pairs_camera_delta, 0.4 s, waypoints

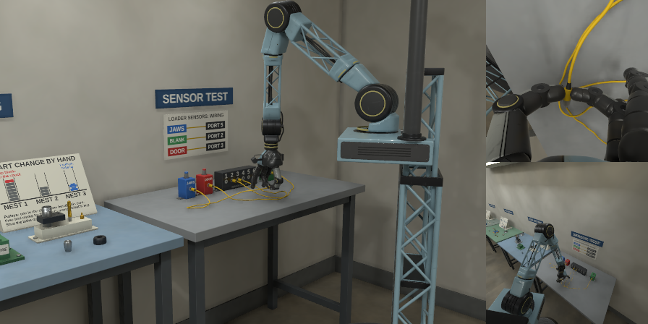R 122 118 2196, 0 98 18, -52 -16 84, 6, tips 0 -14 158, 30 99 175, 0 15 157, -30 99 175. Base. Camera 1397, 0 -98 -17

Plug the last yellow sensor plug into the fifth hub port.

position x=+0 y=-3 z=+0 rotation rx=-0.1 ry=+0.0 rz=-0.2 grip=-6 thumb thumb_x=+0 thumb_y=+18 thumb_z=-13 index index_x=+0 index_y=-2 index_z=+1 middle middle_x=+0 middle_y=-26 middle_z=-16 ring ring_x=+0 ring_y=-2 ring_z=+1 | base forward=+0 left=+0 turn_left=+0.0
